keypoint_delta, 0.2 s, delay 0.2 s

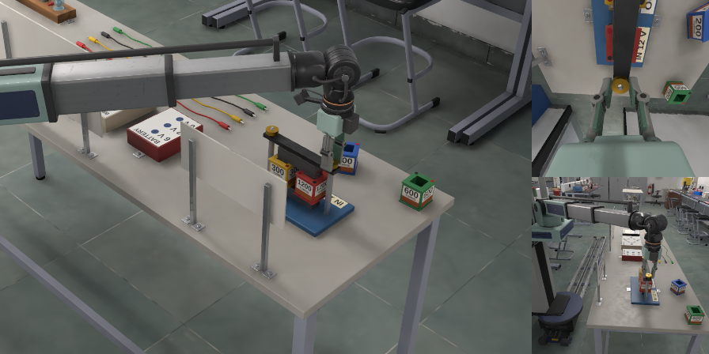R 184 1096 1561, 0 100 0, 60 0 80, 27. Base. Camera 1260, 2 59 81, 100 -4 0

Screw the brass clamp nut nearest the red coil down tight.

R500500500490500488510500512
